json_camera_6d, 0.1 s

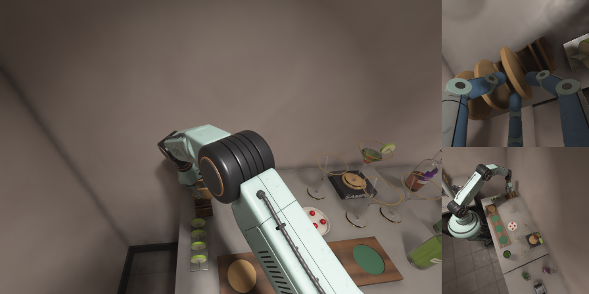R -86 171 808, 26 70 67, -74 59 -32, 30, tips 0 -23 146, 20 12 147, -20 11 146. Base. Camera 751, 0 -75 -66
{"arm": {"position": [-0.086, 0.171, 0.808], "rotation": [0.619, 0.411, -0.669, -0.741, 0.588, -0.324], "gripper": 0.030, "thumb": [0.000, -0.023, 0.146], "index": [0.020, 0.012, 0.147], "middle": [-0.020, 0.011, 0.146]}, "base": [0.000, 0.000, 0.000]}

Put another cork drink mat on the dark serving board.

{"arm": {"position": [-0.086, 0.171, 0.808], "rotation": [0.619, 0.411, -0.669, -0.741, 0.588, -0.324], "gripper": 0.021, "thumb": [0.000, -0.019, 0.146], "index": [0.016, 0.009, 0.147], "middle": [-0.016, 0.009, 0.146]}, "base": [0.000, 0.000, 0.000]}
